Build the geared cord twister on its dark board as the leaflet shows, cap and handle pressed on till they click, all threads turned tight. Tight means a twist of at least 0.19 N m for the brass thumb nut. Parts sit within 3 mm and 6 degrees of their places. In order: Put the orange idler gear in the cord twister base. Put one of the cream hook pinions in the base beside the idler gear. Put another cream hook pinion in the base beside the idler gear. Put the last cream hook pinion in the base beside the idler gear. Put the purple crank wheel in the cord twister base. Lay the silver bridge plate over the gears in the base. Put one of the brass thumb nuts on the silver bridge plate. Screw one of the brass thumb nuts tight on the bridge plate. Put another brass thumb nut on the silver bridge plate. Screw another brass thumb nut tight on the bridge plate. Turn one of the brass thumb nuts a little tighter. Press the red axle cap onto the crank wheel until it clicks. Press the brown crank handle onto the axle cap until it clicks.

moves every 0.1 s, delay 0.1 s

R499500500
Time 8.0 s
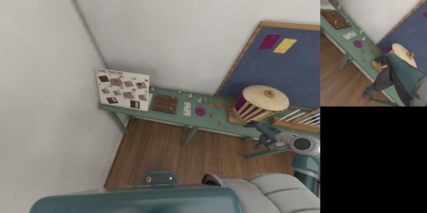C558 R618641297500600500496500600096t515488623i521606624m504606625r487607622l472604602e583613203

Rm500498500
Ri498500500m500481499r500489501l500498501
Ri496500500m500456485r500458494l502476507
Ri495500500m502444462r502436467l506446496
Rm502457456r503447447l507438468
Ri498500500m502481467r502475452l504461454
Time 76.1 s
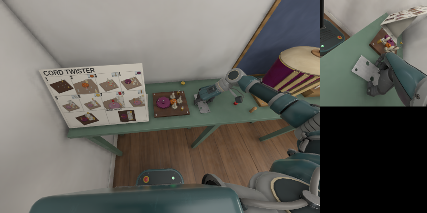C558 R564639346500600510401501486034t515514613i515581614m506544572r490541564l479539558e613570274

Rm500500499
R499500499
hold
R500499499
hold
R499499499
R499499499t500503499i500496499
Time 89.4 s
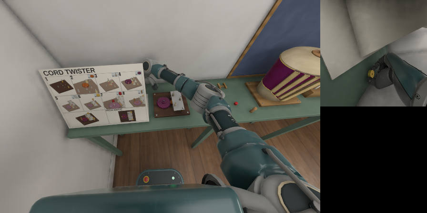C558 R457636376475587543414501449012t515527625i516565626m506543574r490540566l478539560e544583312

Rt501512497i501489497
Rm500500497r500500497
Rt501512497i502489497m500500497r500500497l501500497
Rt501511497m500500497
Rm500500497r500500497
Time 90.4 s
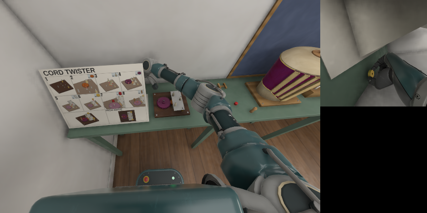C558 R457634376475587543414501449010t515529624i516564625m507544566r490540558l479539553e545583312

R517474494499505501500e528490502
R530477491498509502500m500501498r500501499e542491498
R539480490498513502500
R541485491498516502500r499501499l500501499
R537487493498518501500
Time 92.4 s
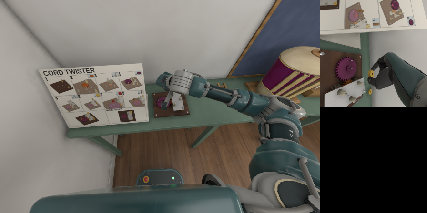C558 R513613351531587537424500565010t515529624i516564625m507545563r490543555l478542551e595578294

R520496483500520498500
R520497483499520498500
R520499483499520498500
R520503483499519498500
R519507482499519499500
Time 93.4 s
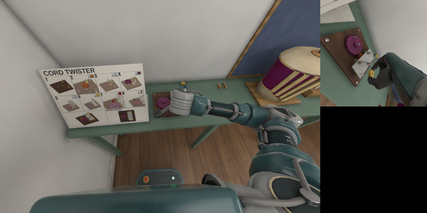C558 R531619334548587514472500596010t515529624i516564625m507545563r490543555l478542551e596584289

hold
hold
hold
hold
R499502499500500499500
R499504500501500498500
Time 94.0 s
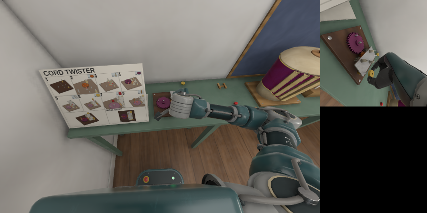C558 R532620332548587513474500596010t516529625i516564625m507545563r490543555l478542551e596586288

R498506500501500498500
R498506499
R499506499
R500505499
R500505499
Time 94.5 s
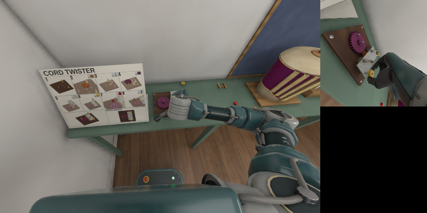C558 R532623333550585514474500596010t516529625i516564625m507545563r490543555l478542551e595587288

R499505499
R499505499
R499503499
R499502499
hold
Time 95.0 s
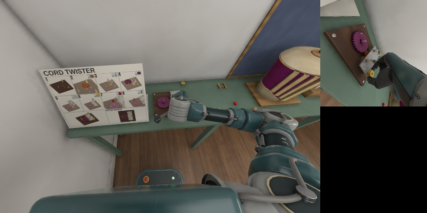C558 R532626333550585514474500596010t516529625i516564625m507545563r490543555l478542551e595588287

hold
R499500499t501510497i501490497
R499499499t500504499i500495499
Rt500499500i500501500
R500498500t500499500
R500498500499499504500t500498500i500502500
R501499500497498509500t500498500i500502500
R502499499496498513500t500497500i500504500
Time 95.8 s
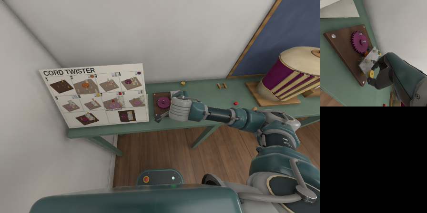C558 R532625333545588513472500596015t516526625i516566626m507545563r490543555l478542551e598587285

R502499499495498515500t500493500i500507500m500499505r500498504l501498503
R502499500495497516500t499494500m500500506l501497504
R502500500495497516500t499496500i499504500m500501507r500498507l500499504
R502500500495497516500m500500506l500499502
R502499500494498516500m500499505r500500502l500500502
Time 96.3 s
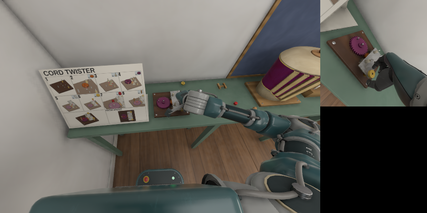C558 R532626333521597506468501595024t515520625i515573626m507545569r490541561l478540555e606582277

R502499500495498515500r500500502
R502500499496498512500r500500502l501500502
R502500493498499507500t500501500m500500501
R504500488r500500502l500500502
R511500486l500500502
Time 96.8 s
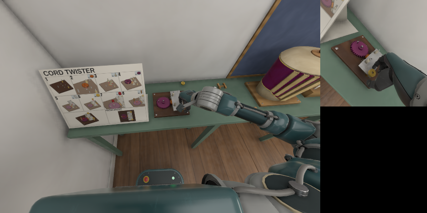C558 R533626330501600500465500594024t515520625i515574626m507543574r490541565l479540557e614576268

R518500486
R515500480i500494500r500499501
R505500475i501489499
R488500479i503487499e502499499
R477500489i503490499
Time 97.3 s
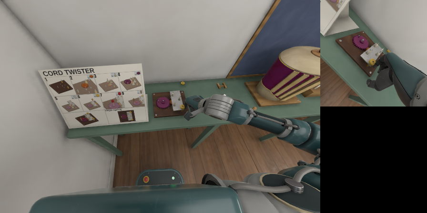C558 R538626323501600500466500594024t515520625i514575626m507543574r490540566l478539559e618571260

R477501506i501498500
R484501517i499502501
R497500520i499504501
R509499516i499504500
R520499506
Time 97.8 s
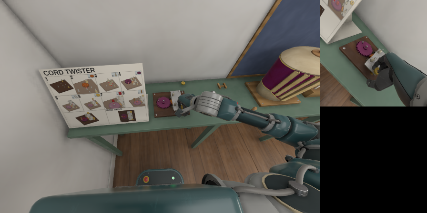C558 R532626328501600500465500594023t515521625i517573626m507543574r490540566l478539559e614576268

R525500495
R518501482i498495499
R506500475i499489499
R489500478i501487499
R477500488i502489500
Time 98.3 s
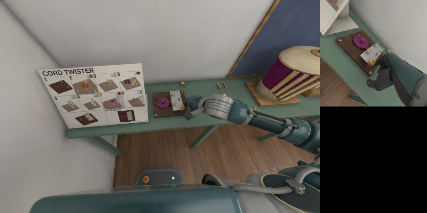C558 R538626323501600500466500594024t515521625i514576625m507543574r490540566l478539559e618570261

R476500505i501497500
R483500517i501501501
R497500520i500503501
R510500517i500505501
R520499506i499505500
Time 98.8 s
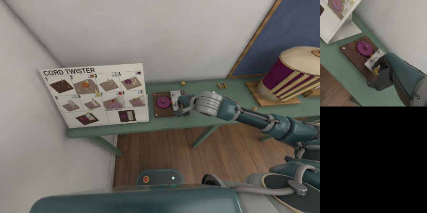C558 R532626328501600500465500594022t515521625i517573626m507543574r490540566l478539559e614576268

R525500495
R518500482
R505500474i499490499
R489500478i501488499
R477500487i502489499
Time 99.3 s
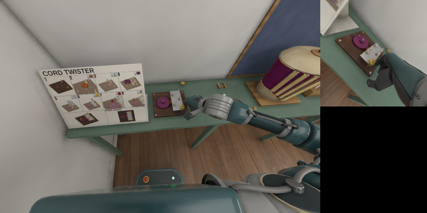C558 R538626323501600500466500594024t515521625i513577625m507543574r490540566l478539559e618571261

R476501504i501495500e488515519
R483501516i501499500
R497500521i500502501
R510499517i499506501
R520499506i499506501
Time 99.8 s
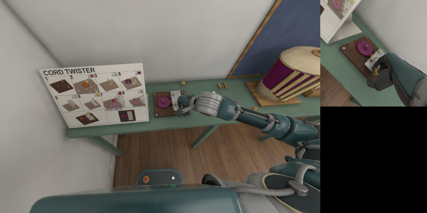C558 R531626328501600500465501594020t515521625i517569625m507543574r490540566l478539559e614577268

R526500495i498504500
R519501482
R506500474i500491499
R488499478i501489499
R476500488i502489499
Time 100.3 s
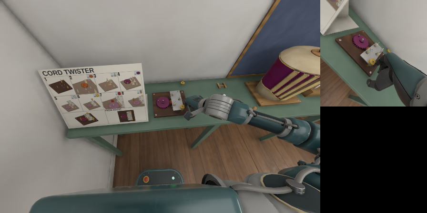C558 R537626322501600500466500594023t515521625i514574625m507543574r490540566l478539559e618571261

R476501505i501495500
R483501516i501499500
R497500520i500503501
R510499517i499506501
R520499506i499506501
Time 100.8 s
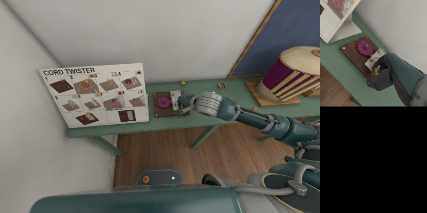C558 R531626328501600500465500594022t515521625i517572625m507543574r490540566l478539559e614577268

R526500494i498503500
R518501481
R505500474i500491499
R488500478i501489499
R477500488i502490500
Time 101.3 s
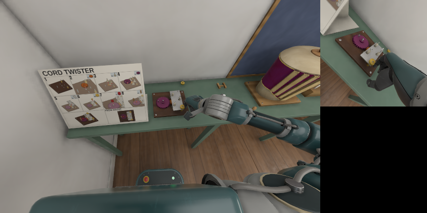C558 R538626323501600501466500594024t515521625i513577625m507543574r490540566l478539559e618571261

R476501504i501495500
R483500516i501498500e488511519
R497500520i500502500
R508499518i499505501
R511500511i499508501
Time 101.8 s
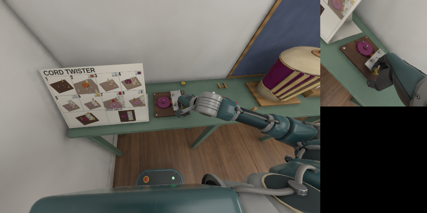C558 R531627328501600500465501594019t515521625i517566624m507543574r490540566l478539559e614577268

R509500505i498506501
Ri498501500
Ri499498500
R500500497i499497499
R508500494i500496499
